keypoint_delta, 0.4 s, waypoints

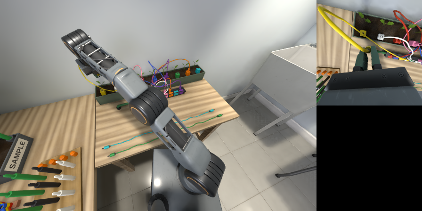R -320 339 469, -20 91 35, 77 -8 64, 13. Base. Head 1 53. Camera 603, 0 80 60, 100 0 0

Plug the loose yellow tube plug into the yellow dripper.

R474572503490486523472491503 B500500500
